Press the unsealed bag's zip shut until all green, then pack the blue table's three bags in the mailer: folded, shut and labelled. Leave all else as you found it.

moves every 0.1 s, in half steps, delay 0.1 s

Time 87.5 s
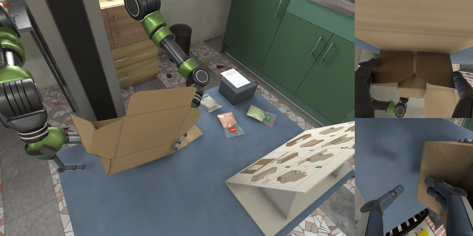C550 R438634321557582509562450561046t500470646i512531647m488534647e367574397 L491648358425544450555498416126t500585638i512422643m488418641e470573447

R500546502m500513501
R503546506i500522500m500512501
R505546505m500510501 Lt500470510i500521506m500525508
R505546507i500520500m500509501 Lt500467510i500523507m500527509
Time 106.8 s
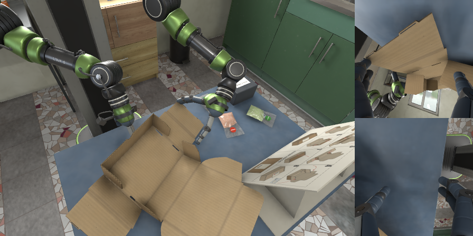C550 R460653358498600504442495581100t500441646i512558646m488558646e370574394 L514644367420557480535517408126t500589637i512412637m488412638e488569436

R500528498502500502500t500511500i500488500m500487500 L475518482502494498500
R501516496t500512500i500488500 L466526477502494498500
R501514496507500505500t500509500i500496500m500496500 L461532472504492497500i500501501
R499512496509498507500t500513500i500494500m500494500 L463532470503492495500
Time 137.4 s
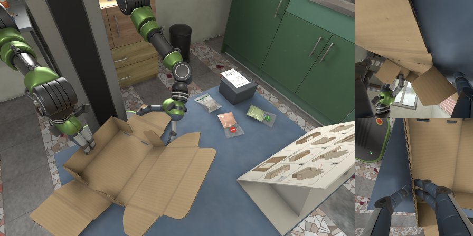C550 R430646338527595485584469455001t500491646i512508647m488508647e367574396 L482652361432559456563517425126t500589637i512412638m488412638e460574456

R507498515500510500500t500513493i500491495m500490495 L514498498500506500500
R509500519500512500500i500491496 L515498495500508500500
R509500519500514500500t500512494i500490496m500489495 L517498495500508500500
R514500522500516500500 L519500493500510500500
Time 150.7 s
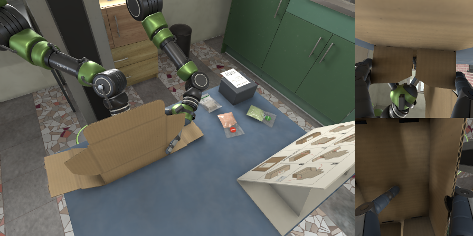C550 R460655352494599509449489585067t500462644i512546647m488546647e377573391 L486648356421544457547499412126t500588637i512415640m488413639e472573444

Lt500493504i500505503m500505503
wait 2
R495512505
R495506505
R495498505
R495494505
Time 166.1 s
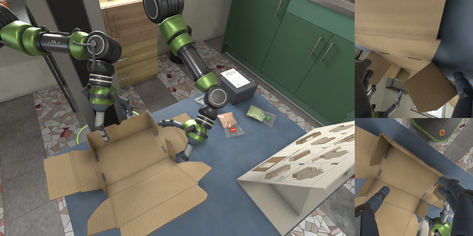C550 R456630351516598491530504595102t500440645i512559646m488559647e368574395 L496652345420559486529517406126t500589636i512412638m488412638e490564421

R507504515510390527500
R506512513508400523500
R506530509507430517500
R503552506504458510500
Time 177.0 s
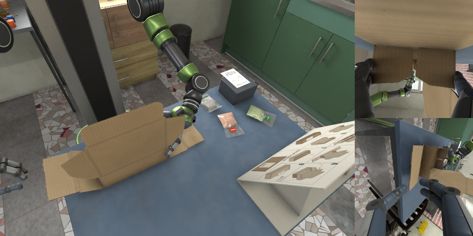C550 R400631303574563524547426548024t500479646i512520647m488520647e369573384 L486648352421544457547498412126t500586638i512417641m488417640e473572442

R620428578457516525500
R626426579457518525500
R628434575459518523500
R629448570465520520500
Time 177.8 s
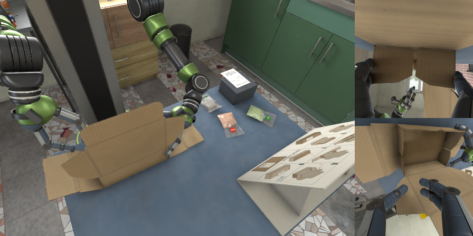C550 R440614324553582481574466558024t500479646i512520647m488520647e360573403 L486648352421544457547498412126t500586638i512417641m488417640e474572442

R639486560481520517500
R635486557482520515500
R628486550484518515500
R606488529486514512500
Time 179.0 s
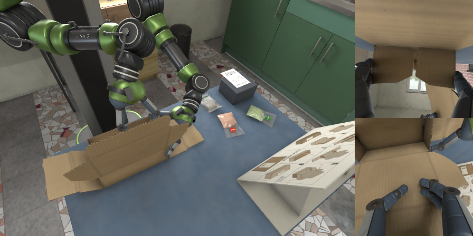C550 R482611328535582455587489548024t500479646i512520647m488520647e395570387 L486648352421544457547498412126t500586638i512417641m488417640e473573442

R522514458
R518516463495500497500
R514512471495500497500
R504504489498500498500
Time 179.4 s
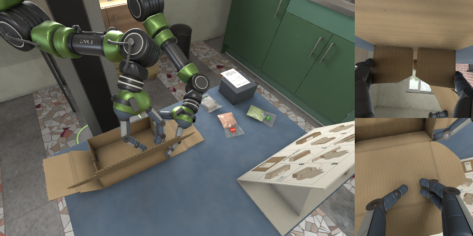C550 R486613321537580452587489548024t500479646i512520647m488520646e399568384 L486648352421544457547498412126t500586638i512417641m488417640e473572442

R492494511500500500500
R479486534505500503500
R468482554507500505500
R458482566509500505500m500501501
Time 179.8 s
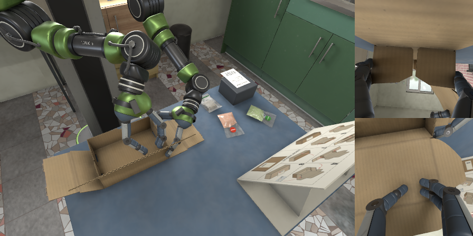C550 R486613321537580452587489548024t500479646i512520647m488519646e399568385 L486648352421544457547498412126t500586638i512417641m488417640e473572442

R444486570509500505500
R427492562509500503500
R406500548510498500500
R387508518517492493500
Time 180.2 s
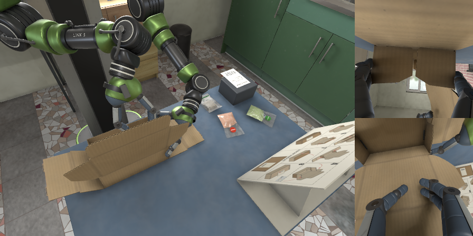C550 R478610332535583456587489548024t500479646i512520647m488520647e391571389 L486648352421544457547498412126t500586638i512417641m488417640e473573442

R370516483526486486500m500499499
R359520454535480480500
R354522439539478477500
R353522433541478475500
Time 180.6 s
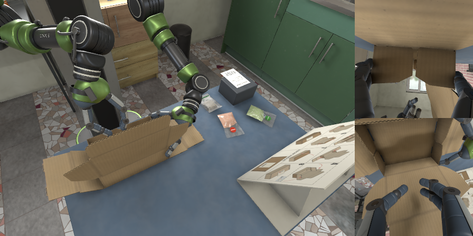C550 R458613332543585470583477551024t500479646i512520647m488520647e371574394 L486648352421544457547498412126t500586638i512417641m488417640e473573442

R353524431539478476500
R355526430537478476500
R359530432535478476500 Lt500467511i500531510
R368538434532480474500
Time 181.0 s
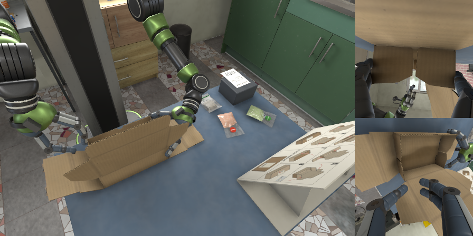C550 R434617321557582498570453553024t500479646i512520647m488519646e364573401 L486648352421544457547498412126t500586638i512417641m488417640e474572442

R376548437526484473500
R385558440522488472500
R391564443518490473500
R409558452514492475500
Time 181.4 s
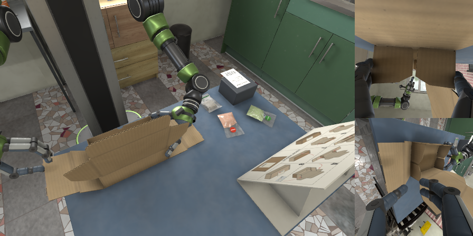C550 R413624311568571518556434550024t500479646i512520647m488519646e369574395 L486648352421544457547498412126t500586638i512417641m488417641e474572442

R433542464509494482500
R460526480504498489500
hold
R494504499500500500500
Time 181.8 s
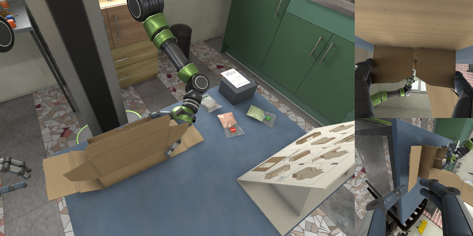C550 R400632304576560525545424547024t500479646i512520647m488519646e369573383 L486648352421544457547498412126t500586638i512417641m488417640e473572442

hold
R500498502
hold
R500504502
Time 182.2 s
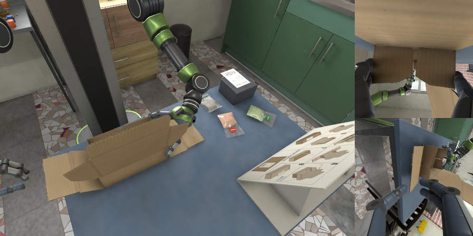C550 R400633303576560525545424547024t500479646i512520647m488519646e368573383 L486648352421544457547498412126t500586638i512417641m488417641e473572442

R500528502503498495500
R503556504505498491500
R503578504506498489500
R505584505506498489500
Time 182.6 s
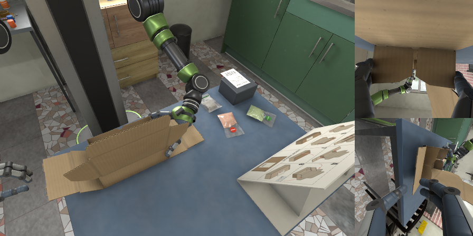C550 R400639304578557527542421546024t500479646i512520647m488519646e368573381 L486648352421544457547498412126t500586638i512417641m488417641e474572442

R511566508505498491500
R523540515503498493500t500499500i500501500m500502500
R530506520
R534476521t500497500i500503500m500503500
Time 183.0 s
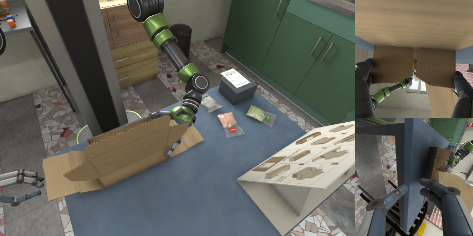C550 R403649305580552530537418544025t500478646i512520647m488520646e368572375 L486648352421544457547498412126t500586638i512417641m488417641e473572442

R533456519498500502500
R531446519497502505500t500497500i500504500m500504501
R534444521495502509500t500497500i500504500m500506501
R536446521494504511500t500497500m500506501
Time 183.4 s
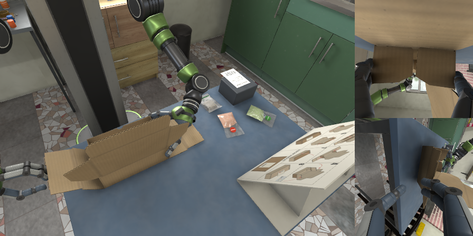C550 R408642308579553529538419544031t500475646i512523647m488523647e369573381 L486648352421544457547498412126t500586638i512417641m488417641e473572442

R538448522492504513500t500497500i500503500m500506500
R540452524490504516500t500497500i500503500
R543456527491506518500
R547462529489506518500m500502500
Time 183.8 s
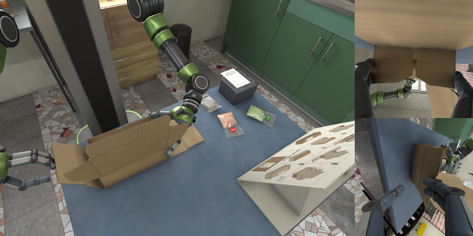C550 R414634311575562525546425547039t500472646i512527647m488528647e369574390 L486648352421544457547498412126t500586638i512417641m488417641e473572442

R552468532489506518500
R554476532486504516500t500499500m500502500
R556482533486504516500
R556488533486506516500
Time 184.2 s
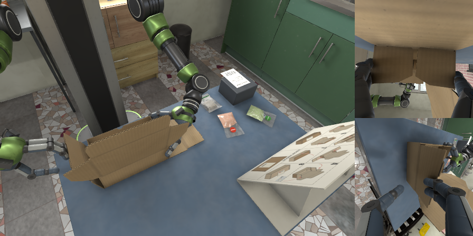C550 R423629316568571517556434551041t500471646i512528647m488529647e368574397 L486648352421544457547498412126t500586638i512417641m488417641e474572442

R554494534486506516500m500501500
R548498531488506514500
R534500521491504509500
R518500511m500499500
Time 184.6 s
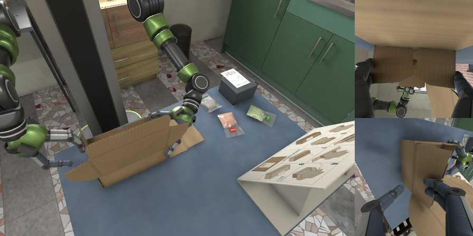C550 R432628321562578510563443553042t500470646i512528647m488530647e366574400 L486648352421544457547498412126t500586638i512417641m488417641e474572442

Ri500501500
R500500502m500499500
hold
hold
R514506510496500503500i500502500
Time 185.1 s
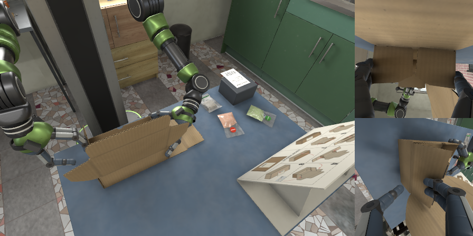C550 R433629322561579508564445553041t500470646i512528647m488529646e365574401 L486648352421544457547498412126t500586638i512417641m488417641e474572442

R527514518493502507500
R538520524488504512500i500503500
R541524526482506517500
R536530524477510522500
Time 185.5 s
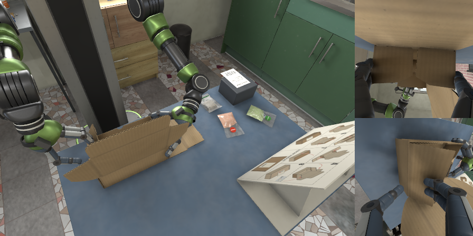C550 R437631324557582504567450555041t500470646i512528646m488529646e365574400 L486648352421544457547498412126t500586638i512417641m488417641e474572442

R532536523472512525500
R523538519470514525500i500503501
R516540514468514526500t500505500i500498501m500496500
R510542511473514523500t500506500i500497501m500495500
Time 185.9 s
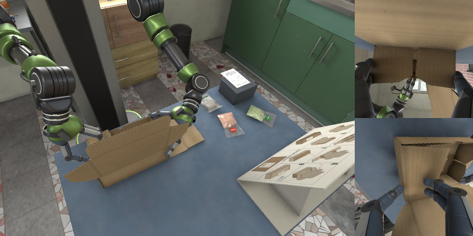C550 R442637327545588487577469556041t500470646i512528646m488529646e364574399 L486648352421544457547498412126t500586638i512417641m488417641e474572442

R506546509479512520500t500501500i500497501
R501544508486508516500i500496500m500497500
R499540506490506514500t500507498i500498500m500497499
R497532505492506513500t500509498i500497500m500497499
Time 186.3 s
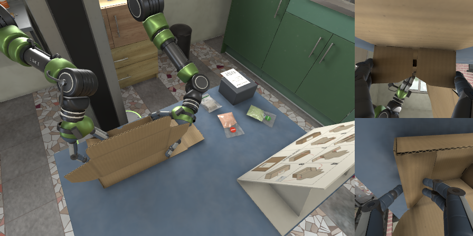C550 R443643328534590474583484554038t500470646i512526646m488524646e365574397 L486648352421544457547498412126t500586637i512417641m488417640e474572442

R494526503494506511500
R494524503496506511500i500496499
R492522499t500508498i500495499m500498500
R492520499499502506500
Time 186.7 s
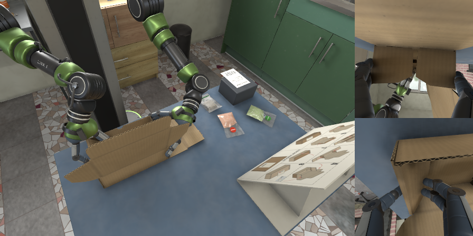C550 R442647328527591469585492552033t500474645i512526646m488522646e368574395 L486648352421544457547498412126t500586637i512417641m488417640e474572442

R489518498499502504500t500508498i500494499m500497499
R489518498499502504500t500508498i500492499m500496499
R489518496499502504500t500508498i500492499m500495499
R489516496499502504500t500508498i500492499m500494499
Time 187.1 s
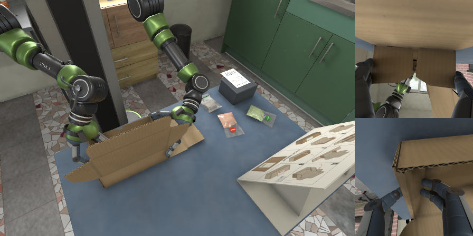C550 R441649328525591467586495551025t500479644i512522645m488519645e369574395 L486648352421544457547498412126t500586637i512417641m488417640e474572442

R491514497t500508499i500493499m500494499
R492510499t500508499i500493499m500493499
Rt500508498i500493498m500493498
Rt500509497i500492498m500492498
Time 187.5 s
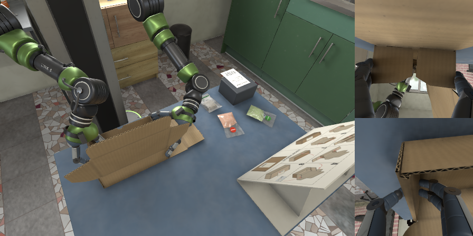C550 R440650327524591466586496550016t500484644i512517644m488515644e370574394 L486648352421544457547498412126t500586637i512417641m488417640e474572442

Rt500510497i500492498m500491498
Rm500491497
Rt500511496i500493498m500491497
Rt500512496i500493498m500491497
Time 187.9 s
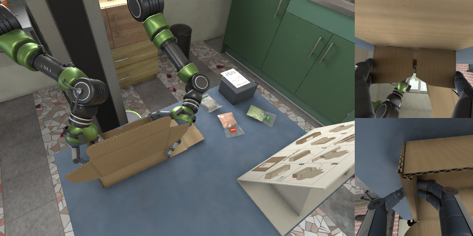C550 R440651327523591466586497550010t500486643i512513644m488512644e370574394 L486648352421544457547498412126t500586637i512417641m488417640e473572442

Rt500513496i500493498m500491497
Rt500514495i500493498m500490496
Rt500514495i500493498m500490496
Rt500515494i500493498m500489496
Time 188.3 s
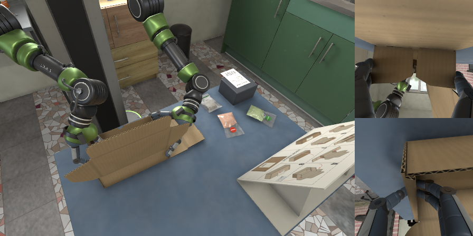C550 R439651327523591466587497550005t500488643i512510643m488509644e369574394 L487648353421544457547498412126t500586637i512417641m488417640e474572442

Ri500492497m500488495 Lt500477509i500521508m500522508
Rt500516493 Lt500494503i500506503m500506503
Rt500517492i500491496m500487494 Lt500501499i500499499m500499499
Rt500518492 L498500498t500502499i500498499m500498499
Ri500490495m500486493 Lt500503498i500497497m500497498
Rt500519491i500489495m500485493 Lt500504498i500495496m500496497
Lt500508495i500489492m500491494
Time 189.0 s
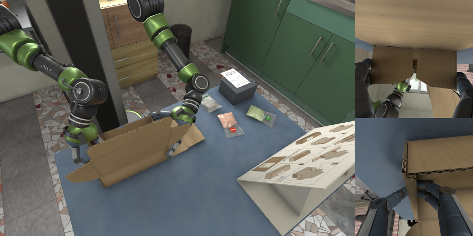C550 R439651327523591466586497550004t500489643i512509644m488509644e369574394 L487648352421544457547498412126t500591635i512414639m488413638e474572442

Lt500509494m500490494
Lt500508494i500494496m500494496
Lt500504497i500498499m500499499
Lt500498501
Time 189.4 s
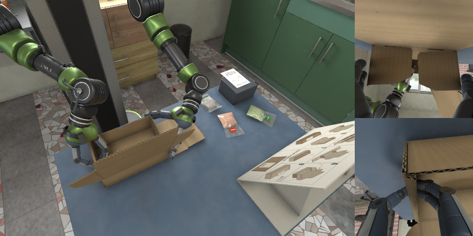C550 R440651327523591466586497550004t500489643i512509644m488509644e369574394 L486648352421544457547498412126t500600629i512405633m488404633e474572442

Lt500497502
Lt500497502
L500500500
L507498503
Rt500518492m500484492 L527488518
L548474533t500495504i500506504m500506504
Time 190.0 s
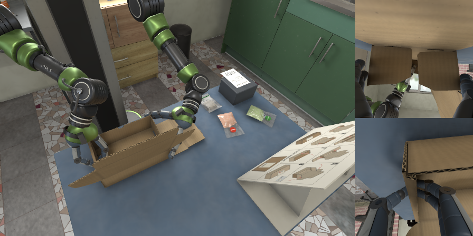C550 R440651327523591466586497550003t500489643i512509644m488509644e369574394 L487648352421544457547498412126t500597631i512404633m488405633e474572442

L550446545t500488509i500512509m500512509
L537418551i500512508m500512508
L517392554t500490507i500510507m500512508
L504380550499504494500t500486508i500514508m500514507
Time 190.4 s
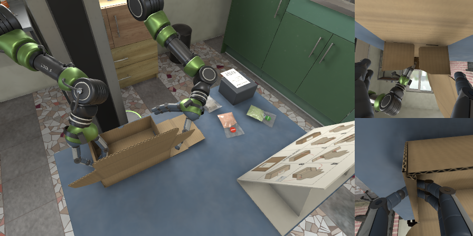C550 R440651327523591466586497550003t500489643i512509644m488509644e369574394 L494641358421544456548498412126t500588638i512413639m488414640e472573446

L494390539496514476500t500486506i500514506m500513505
L487412522493526455500t500486504i500514504m500512503
L480444501488544427500t500490501i500512501m500511501
L475470486485556405500t500488500i500512500m500513500
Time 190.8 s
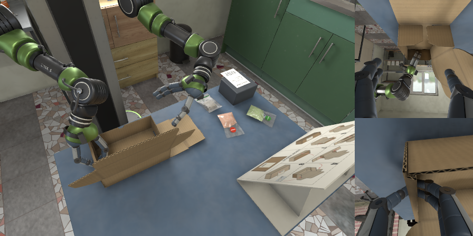C550 R440651327523591466586497550003t500489643i512509644m488509644e370574394 L494623366425552460542491409126t500572645i512429647m488429646e462574454

L472486478478568392500t500489500i500511500m500512500
L470492477476574388500t500489500i500511500m500511500
L470494475472578391500t500489500i500511500m500512500
L470496477473580393500t500489500i500511500m500512500
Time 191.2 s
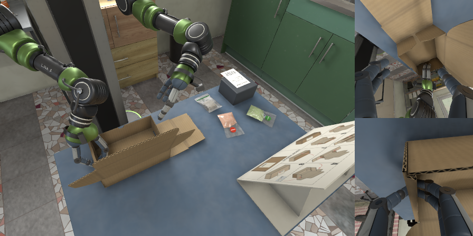C550 R440651327523591466586497550003t500489643i512509644m488509644e370574394 L491620363455586476495470405098t500559646i512443647m488444647e459574457

L472498476471584397500t500489500i500511500m500512500
L472500478472586399500t500489500i500512500m500512500
Rt500517492m500483491 L472502480470590404500t500489500i500512500m500512500
L473502482469594406500t500489500i500512500m500512500
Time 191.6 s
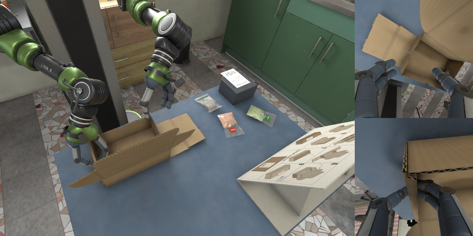C550 R440651327523591466586497550003t500489643i512509644m488509644e370574394 L487620359501596472435479427071t500545646i512456647m488458647e457573463

L473502482469596408500t500488500i500512500m500512500
L475502482469598410500t500488500i500512500m500512500
L477504481471602411500t500487500i500512500m500511500
L479504481472606415500t500494500i500506500m500505500
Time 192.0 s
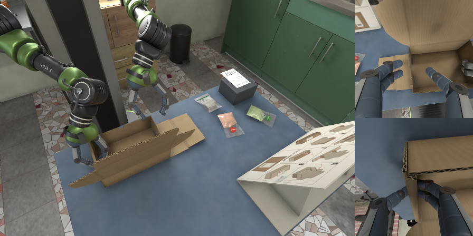C550 R440651327523591466586497550003t500489643i512509644m488509644e370574394 L484620355528580447405516473043t500531646i512470647m488472647e456572471

L479506481475608419500t500494500i500506500m500504500
L480504479475610421500t500495498i500504499m500504499
L482504479475612423500t500487496i500510497m500510497
L484502478476614425500t500499500i500501500m500501500
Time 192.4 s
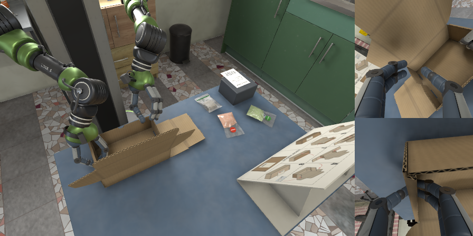C550 R440651327523591466586497550003t500489643i512509644m488509644e370574394 L480621351520557420423560523027t500522646i512479647m488479647e456571473

L484502478480616428500m500498501
L484502476483618430500
L484500474485618432500
L484500474487620433500
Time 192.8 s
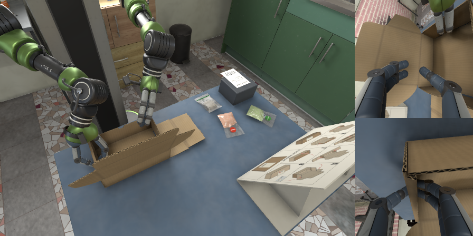C550 R440651327523591466586497550003t500489643i512509644m488509644e370574394 L477621347483544412481586547023t500521645i512480647m488481647e457573467

L481498471490618437500
L474498466493612442500
L456500454495590454500
L435502440497564468500
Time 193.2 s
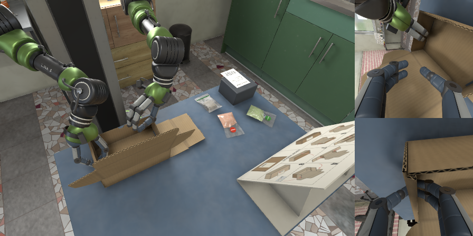C550 R440651327523591466586497550003t500489643i512509644m488509644e370574394 L473621342446552434543584532024t500521645i512480647m488480647e463574453

R498504500 L413506425499536482500
R498506500 L397506413
R498508500m500482490 L388508409
R498510502 L393512412
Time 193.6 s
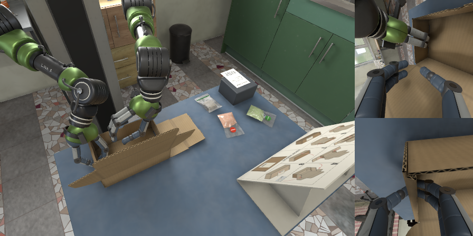C550 R440651327523591466586497550003t500489643i512509644m488509644e370574394 L461622330437560450562577516024t500521645i512480647m488480647e466573440

R496512503 L412530429
L439546451
L468542475
L486524490
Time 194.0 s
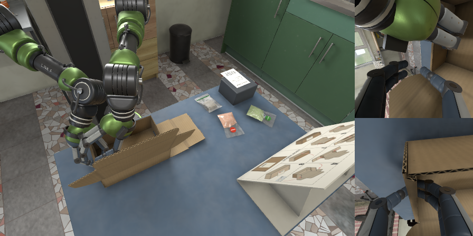C550 R440651327524591466586496550003t500489643i512509644m488509643e370574394 L445627317438561451562577516024t500521645i512480647m488480647e464570428

L498508498
hold
hold
hold
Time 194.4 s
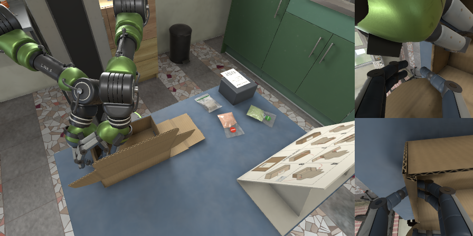C550 R440651327524591466586496550003t500489643i512509644m488509643e370574394 L443630316438560450562577516024t500521645i512480647m488480647e464570426

hold
hold
L502500502
Rt500516493
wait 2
Rt500514494i500491496m500484491 L503512504
Rt500512496i500493497m500486493 L503524506
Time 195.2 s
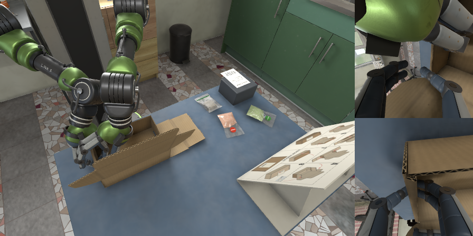C550 R440651327524591466586497550003t500489643i512509644m488509643e370574394 L444630316438560450562577516024t500521645i512480647m488480647e464570426

R498512502t500510497i500495498 L505534505
R498512502502502502500t500508498m500487494 L505532505
R498514502501502504500t500508498i500496499m500488494 L505530505
R498514502t500508498i500497500m500489495 L503530506t500506502
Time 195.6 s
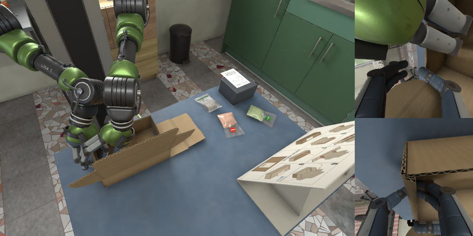C550 R440651327523591466587497550004t500488644i512509643m488509643e370574394 L444634317438560450562577516020t500516644i512480647m488480647e464570426

R499514504501502504500i500498500m500490496 L501532506500500500500t500510503
R499514504501502504500t500508497m500491496 L499534506t500515505
R499514504m500492497 L499536506t500519506
R501514504501502504500 L499538506t500524508
